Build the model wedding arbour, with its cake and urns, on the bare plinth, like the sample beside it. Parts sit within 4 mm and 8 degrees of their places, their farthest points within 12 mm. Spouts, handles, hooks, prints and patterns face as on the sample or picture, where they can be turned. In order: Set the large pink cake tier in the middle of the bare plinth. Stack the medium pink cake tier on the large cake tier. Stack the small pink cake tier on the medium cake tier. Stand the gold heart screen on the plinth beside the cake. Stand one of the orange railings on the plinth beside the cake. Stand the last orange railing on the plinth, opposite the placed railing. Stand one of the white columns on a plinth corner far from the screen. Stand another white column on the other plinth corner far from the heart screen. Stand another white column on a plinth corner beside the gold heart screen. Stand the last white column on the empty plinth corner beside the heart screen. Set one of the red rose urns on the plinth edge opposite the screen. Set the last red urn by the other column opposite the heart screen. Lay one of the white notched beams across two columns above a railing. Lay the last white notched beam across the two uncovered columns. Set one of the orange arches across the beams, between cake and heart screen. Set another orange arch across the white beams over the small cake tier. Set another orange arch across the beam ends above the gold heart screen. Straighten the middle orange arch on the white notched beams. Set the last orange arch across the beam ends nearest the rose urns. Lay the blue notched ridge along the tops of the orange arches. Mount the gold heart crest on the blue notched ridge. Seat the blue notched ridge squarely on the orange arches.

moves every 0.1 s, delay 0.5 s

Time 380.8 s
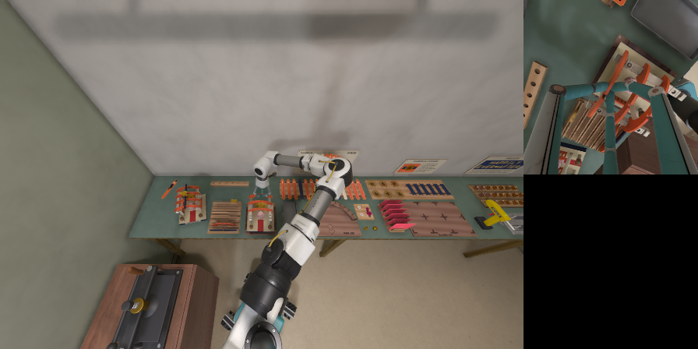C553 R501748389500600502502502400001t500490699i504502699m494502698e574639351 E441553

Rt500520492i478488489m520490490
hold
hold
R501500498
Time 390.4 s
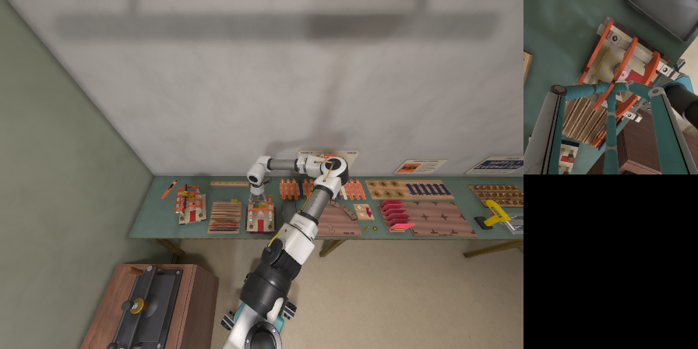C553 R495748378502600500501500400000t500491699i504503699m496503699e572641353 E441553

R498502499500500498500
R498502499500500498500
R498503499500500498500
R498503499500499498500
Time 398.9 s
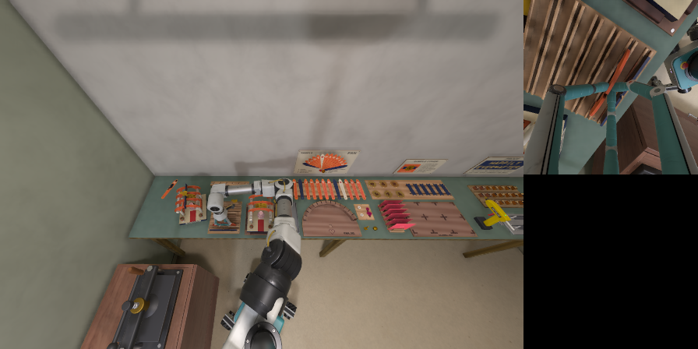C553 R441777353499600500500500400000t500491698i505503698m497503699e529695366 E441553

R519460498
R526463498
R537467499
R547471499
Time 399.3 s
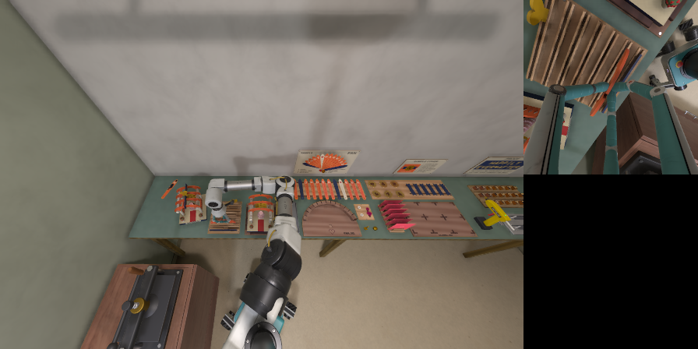C553 R441763353499600501500501400000t500491698i505503698m497503699e530691368 E441553

R557478499501499500500
R563484498
R567488498
R568491498500500499500e565417464
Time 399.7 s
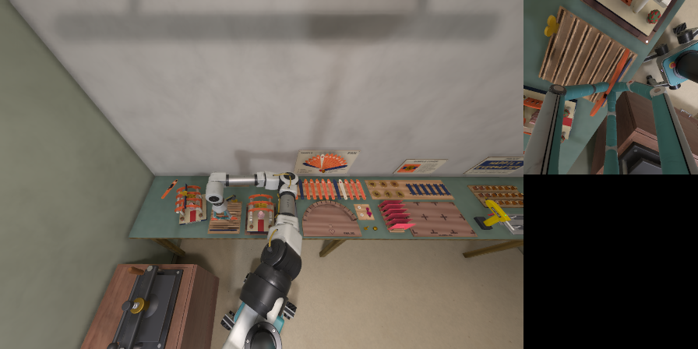C553 R447750353500600501500501400000t500491698i505503698m497503699e534684369 E441553

R568492498e558418456
R566495498e551425450
R560499498e542438451
R552504498500500500500
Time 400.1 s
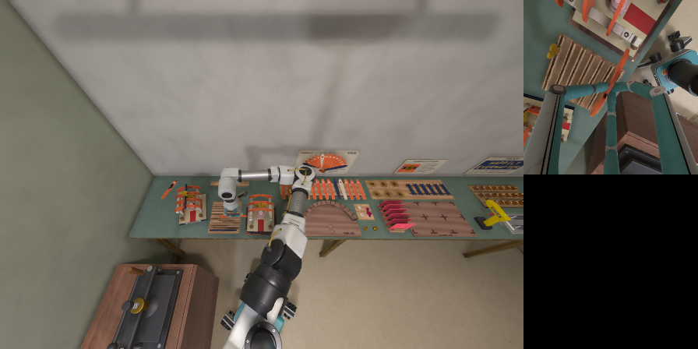C553 R467741354499600502501502400000t500491698i505503698m497503699e558662364 E441553

R535510499
R521513499
R509511499
hold
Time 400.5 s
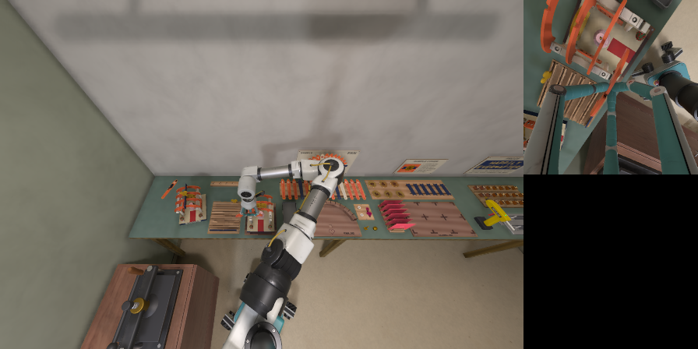C553 R489740354500600502501502400000t500491698i505503698m497503699e575636349 E441553

hold
hold
Ri480488490m520485489
hold
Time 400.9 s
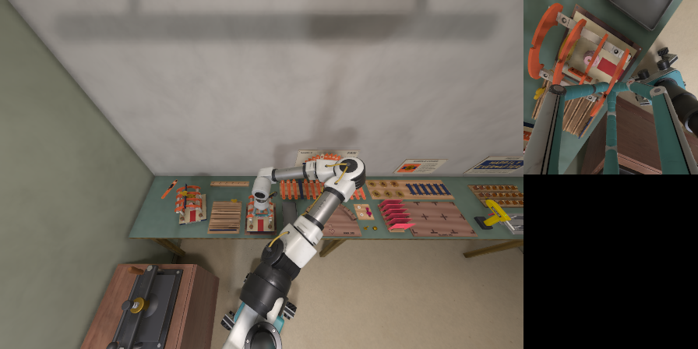C553 R501743354500600502501502400000t500491698i505503698m497503699e579629343 E441553

hold
hold
hold
hold
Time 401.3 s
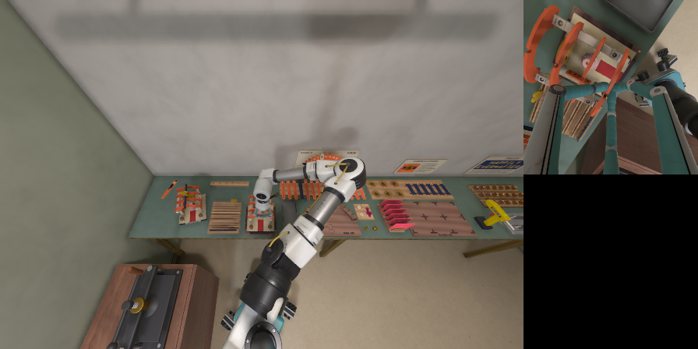C553 R501744354500600502501502400000t500491698i505503698m497503699e579629343 E441553

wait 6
R499499499
R498501498500502500500
R497502498
R498503498
R498503498
R499504498
R500505498
R500506499
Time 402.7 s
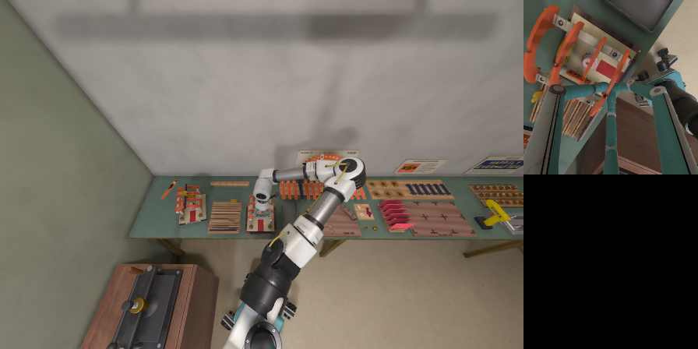C553 R501744354500600502500502400000t500491698i505503698m497503699e579630343 E441553

R500506499
R500506499
R500506499
R500506499
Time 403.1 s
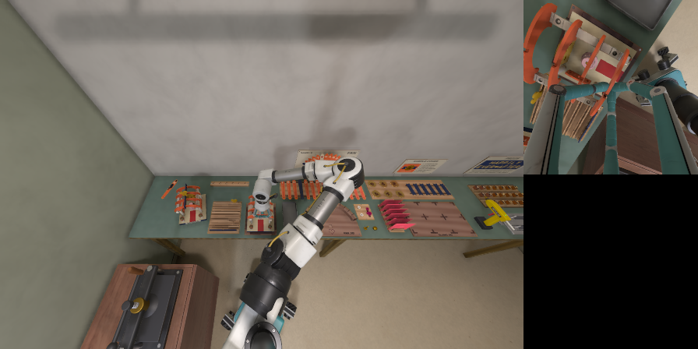C553 R501746354500600502499502400000t500491698i505503698m497503699e578631344 E441553

R500499499
R499498499
hold
hold
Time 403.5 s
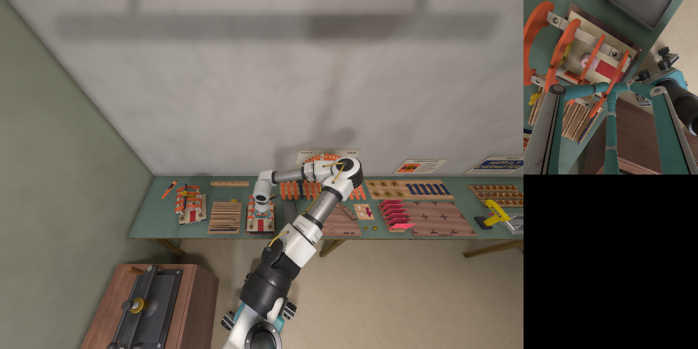C553 R501748354500600502499502400000t500491698i505503698m497503699e578631345 E441553

hold
hold
hold
R499500498
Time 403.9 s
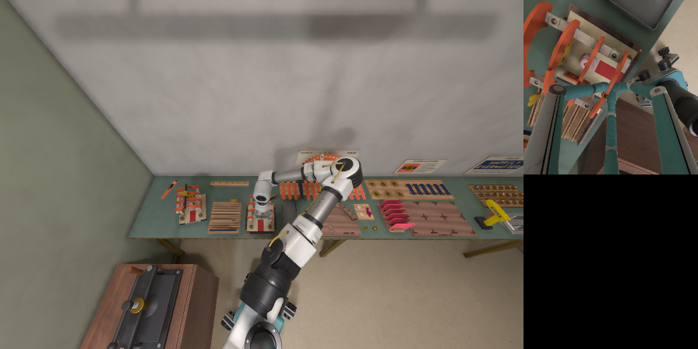C553 R501748354500600502499502400000t500491698i505503698m497503699e578632345 E441553

R499502498
R499504499
R500505499
R499506499
R499506499
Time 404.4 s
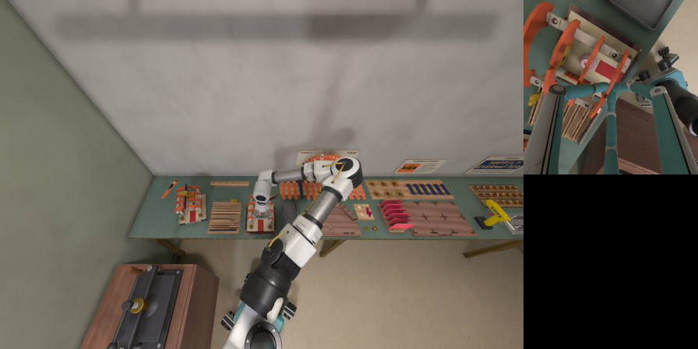C553 R501748354500600502499502400000t500491698i505503698m497503699e578632345 E441553

R499506499
hold
hold
R500502499
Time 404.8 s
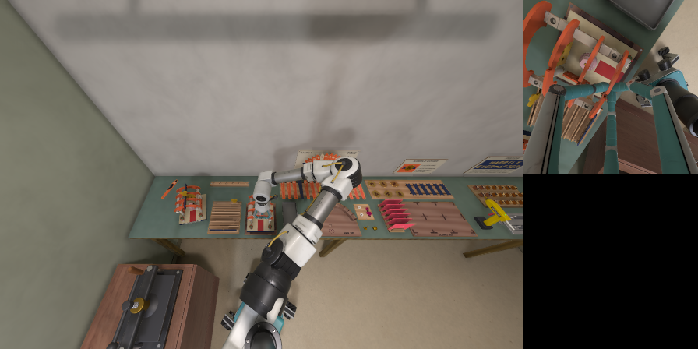C553 R501749354500600502499502400000t500491698i505503698m497503699e577632346 E441553

R500501500t500512496i485491494m514488493
R500500500t500504499i495497498m505496498
R501499500t500499500i501500500m499500500
Rt500499500i501500500m499500500
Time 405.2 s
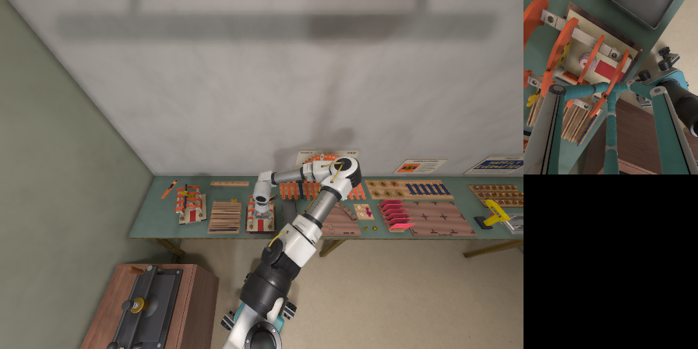C553 R501750354500600502499502400000t500491698i505503698m497503699e577632346 E441553

Rt500498500i501500500m499500500
Rt500498500i502501500m499501500
Rt500495500i505502500m495503500
Ri507503501m490504500
Rt500497501m492503500
Rt500500501m496501500
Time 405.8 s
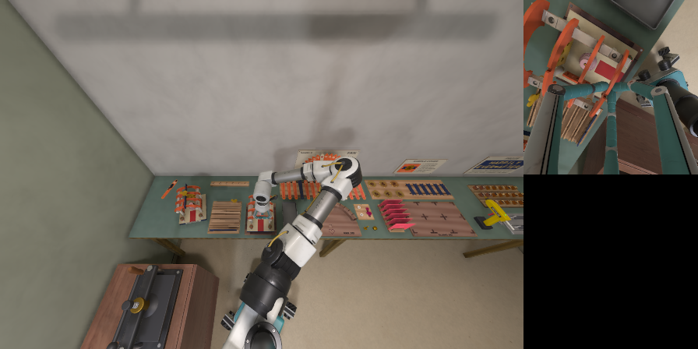C553 R501750354500600502499502400004t500489699i506505698m495505699e578632346 E441553

hold
R499498498
R499496497
R499491497
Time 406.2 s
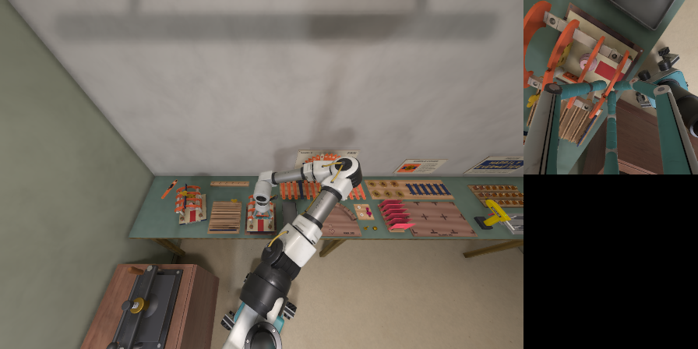C553 R501750354500600502499502400014t500484699i511507698m490507699e578632346 E441553

R499484497
R496479498t500498500i502501500m499500500
R491476497
R479482496t500499500
R464491494
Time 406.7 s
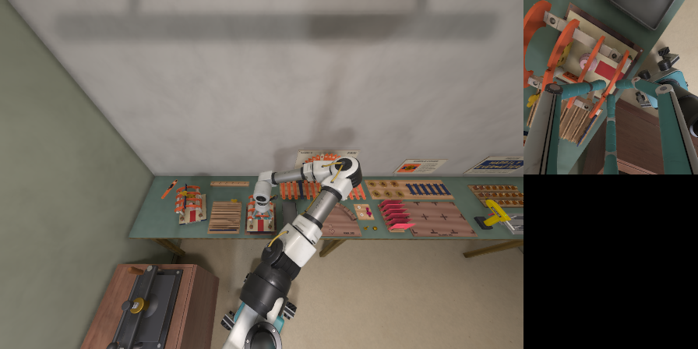C553 R501749354500600502499502400019t500484700i514508699m486509699e578632345 E441553

R451504493
R442515492
R438522492
R437526491499500500500
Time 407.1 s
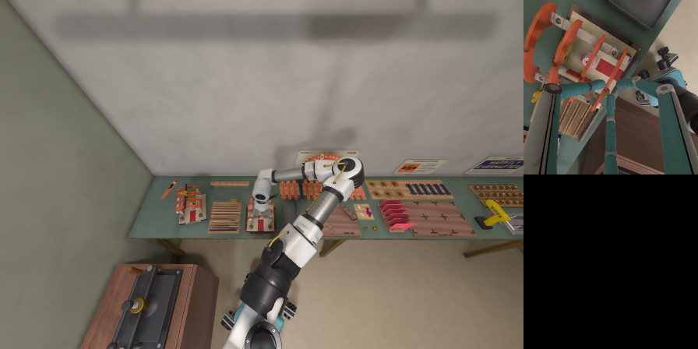C553 R500744354500600502499502400021t500483700i515509699m485508699e578630344 E441553

R437527491
R437527490
R438528489e441566513
R439530489
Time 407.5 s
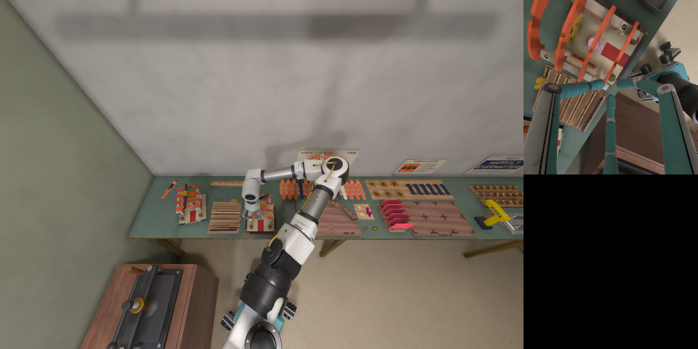C553 R486743352500600502499502400022t500483700i515509699m485509699e570643355 E441553

R444533491501499500500
R451535492
R461536493
R472536495500500501500
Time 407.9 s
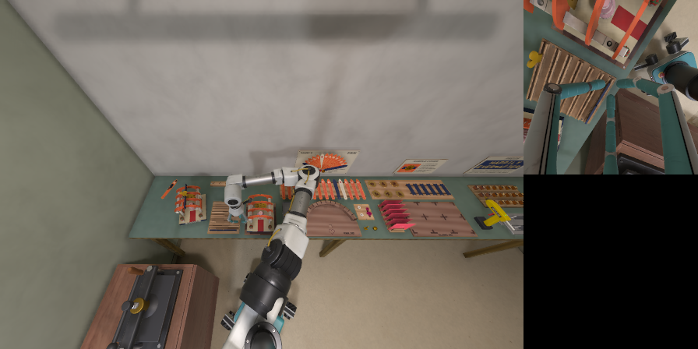C553 R465753349501600500499500400022t500483700i515509699m485509699e551672366 E441553

R482533496
R491528498
R496519498
R499510498
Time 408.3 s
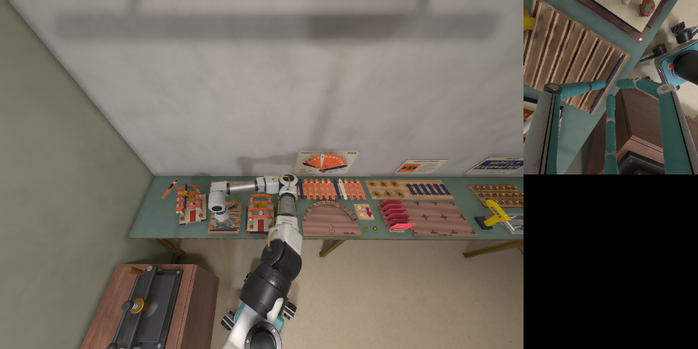C553 R446764346501600500500500400022t500483700i515509699m485509699e531690368 E441553

hold
hold
hold
R500505498500499500500
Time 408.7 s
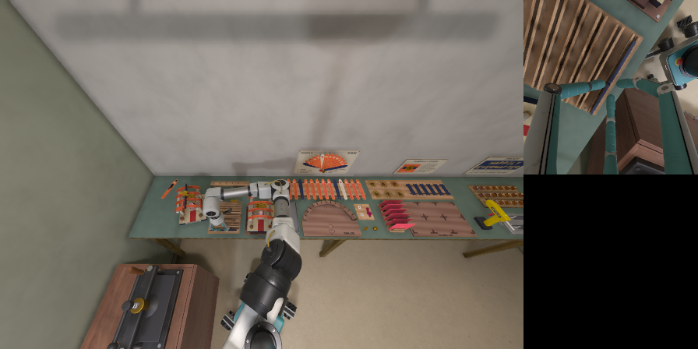C553 R438777345501600500500500400022t500483700i515509699m485509699e524699365 E441553

R500511498t500503500i498499500m502499500
R500515498t500505500i496498500m504498500
R500514498t500505500
Rt500505500i496498500m504498500
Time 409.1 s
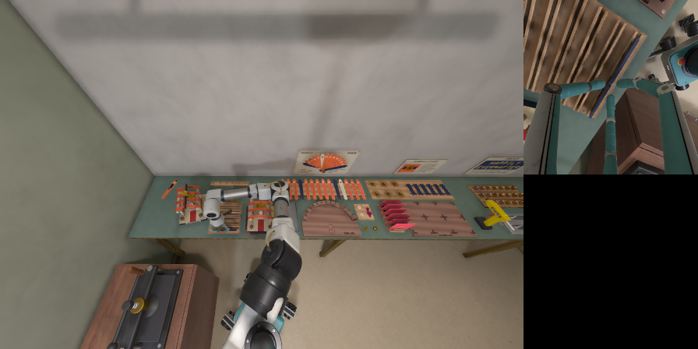C553 R438778345500600500500500400022t500483700i515509699m485509699e524699365 E441553

R500504499500500501500t500505500i496498500m504498500
R501500499t500505500m504498500
R501499499t500501500i496498500m504497500
Rt500499500i496497500m500499500
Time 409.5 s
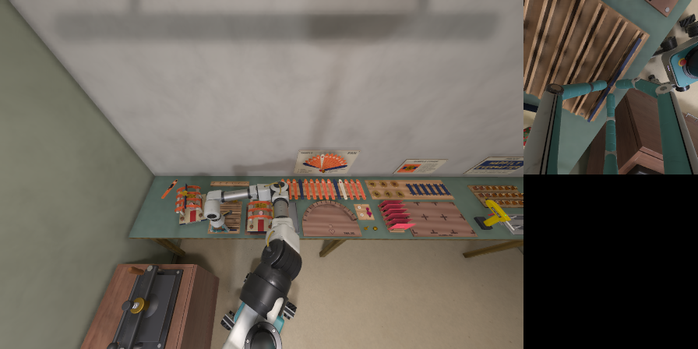C553 R438783345501600500500500400014t500487700i512507699m488507699e524701365 E441553

Ri496497500
Ri496497500
Ri495496500
Rt500506498i494496497m506496498
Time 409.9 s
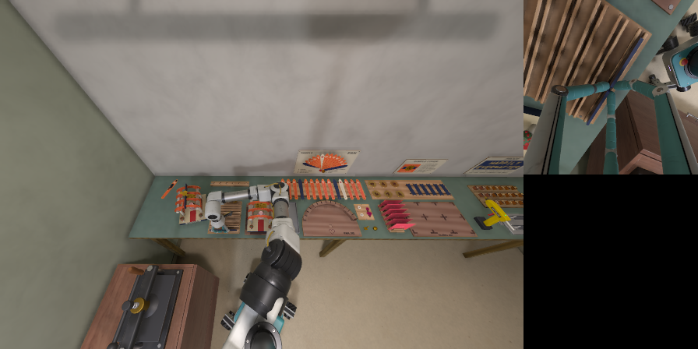C553 R438784345500600500500500400008t500491700i509506700m491506700e524701365 E441553

Rt500512495i487492493m514492494
Rt500518493i481488489m520488490
Ri481487490
hold
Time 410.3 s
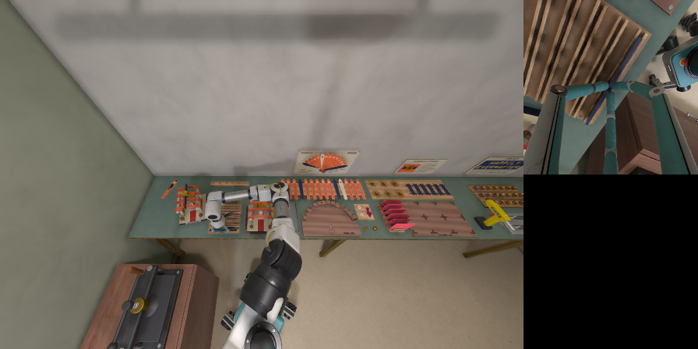C553 R438784345500600500500500400006t500489700i506504701m491505700e524701364 E441553

Rm517489492
hold
hold
R500492499
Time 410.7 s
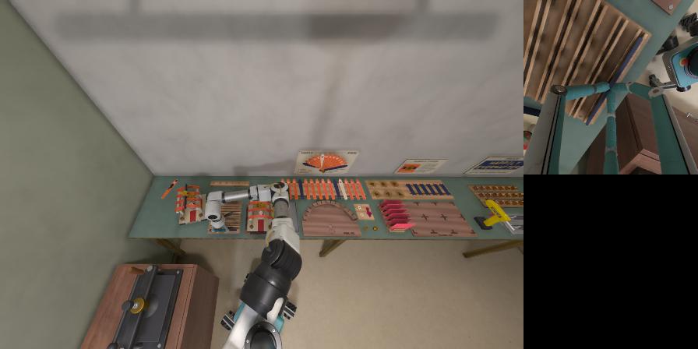C553 R438784345500600500500500400001t500492699i504504699m495504698e524701364 E441553

R500484499500499500500
R500472499500493500500
R500463498500486500500
R502455499500480500500
R504451500500477500500
R507451502500477500500i483486491
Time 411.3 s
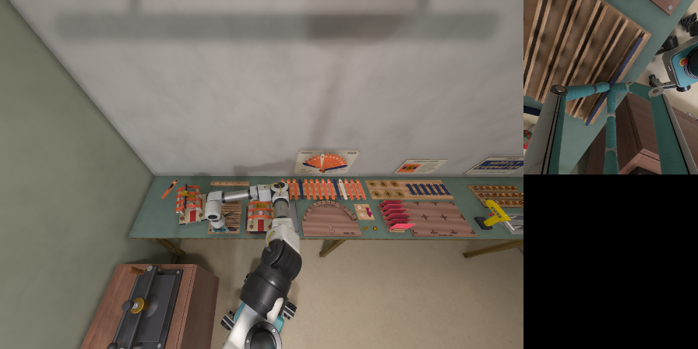C553 R438782345500600500501500400001t500492699i504504699m495504698e524700365 E441553

R510454503500478500500
R516458506500479500500
R522462507500478500500i482488491m518489492
R529465511500477500500
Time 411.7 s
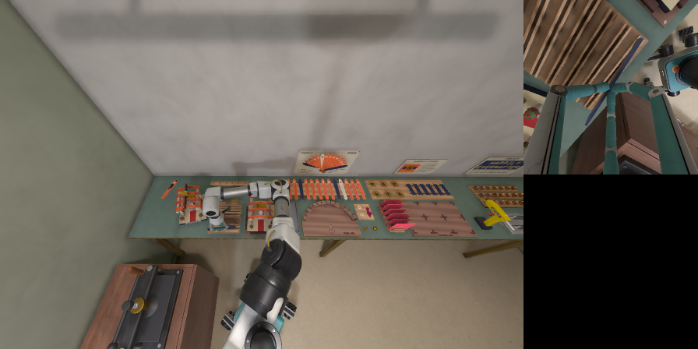C553 R438771345500600500517500401001t500492699i504504699m495504698e524697366 E441553

R536468514500475500500
R545472518500473500500
R552476521500471500500
R557480523501469500500
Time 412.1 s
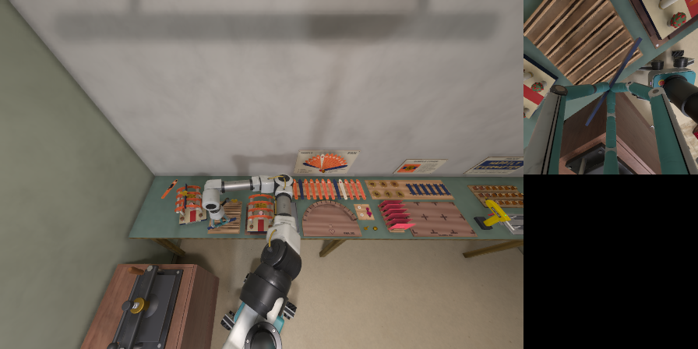C553 R443755347499600500545500410000t500492699i504504699m495504698e529687369 E441553

R559482524501468500500
R559483524500468500500
R559483525500468500500
R559485525500468501500e550437461
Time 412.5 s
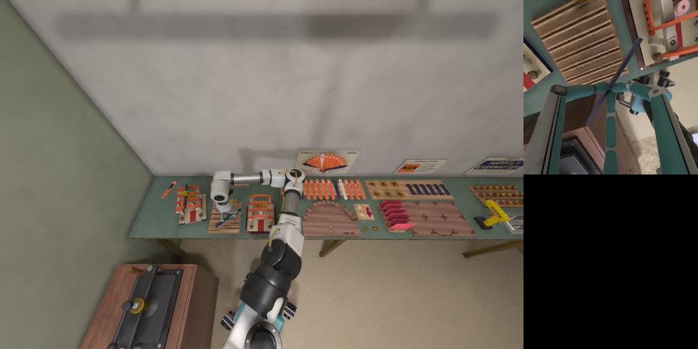C553 R454746352499600500566501425000t500492699i504504699m495504698e540679369 E441553

R558487524501469501500
R552492522501472501500
R544498518501476500500
R530506512500482500500
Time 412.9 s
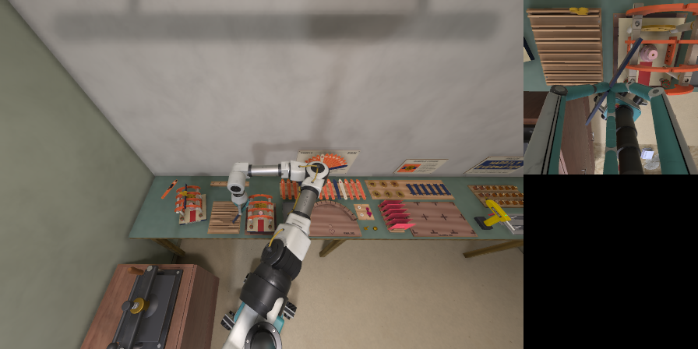C553 R476740362499600500591501458000t500492699i504504699m495504698e564653360 E441553

R518511507500488500500
R508509502
R503505500
hold
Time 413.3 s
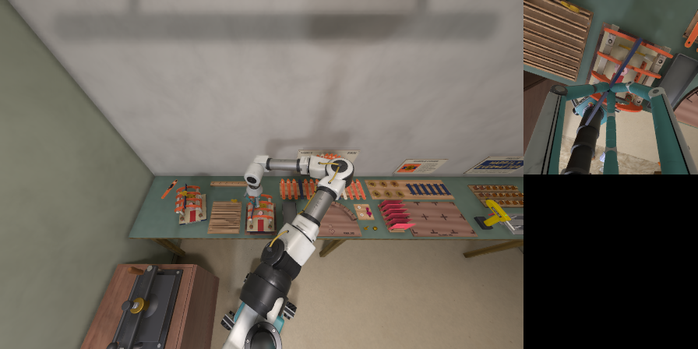C553 R493737370498600500600502490000t500492699i504504699m495504698e577637348 E441553

hold
hold
hold
hold
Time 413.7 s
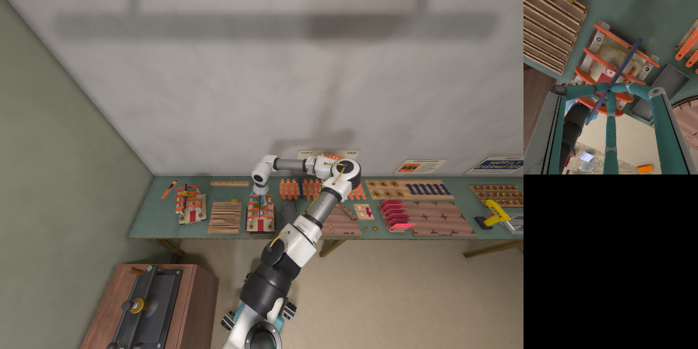C553 R498740372498600499600502501000t500492699i504504699m495504698e579635346 E441553

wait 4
R500499498500499501500
R501500498500498504500
R501501499500498505500
R502502499
R501503499
R500505499
R499505499
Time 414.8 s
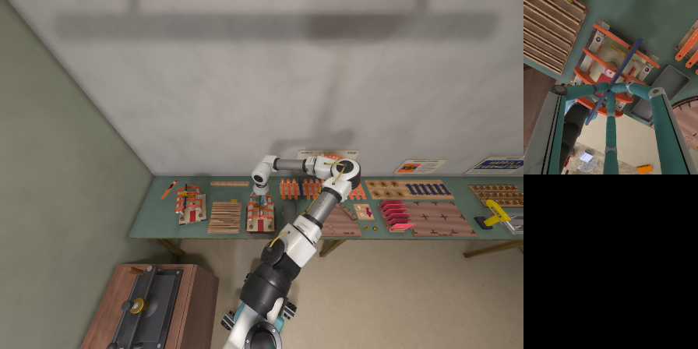C553 R498741372497600500600503501000t500492699i504504699m495504698e579635345 E441553

R500505498m518489491
R500505498
R500506498
R500507498
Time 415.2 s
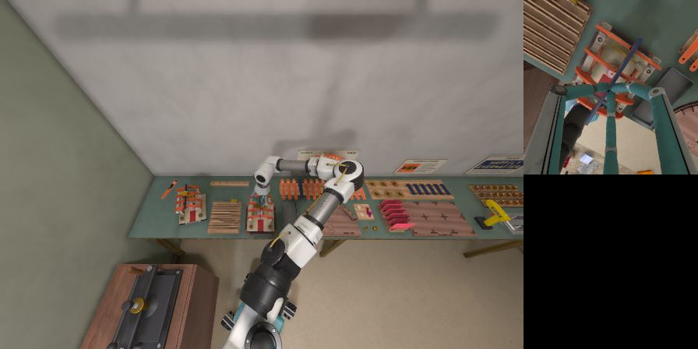C553 R498741373493600499600507503000t500492699i504504699m495504698e580634344 E441553

R500507498
R499507498
R499505498500500500500
R500499499
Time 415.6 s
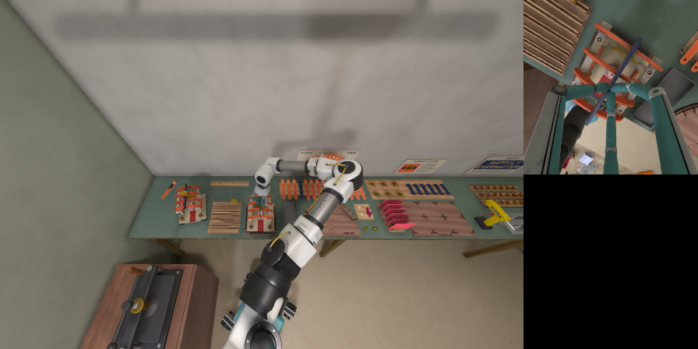C553 R498743373493600499600507503000t500492699i504504699m495504698e580635344 E441553

hold
R500499498
hold
hold
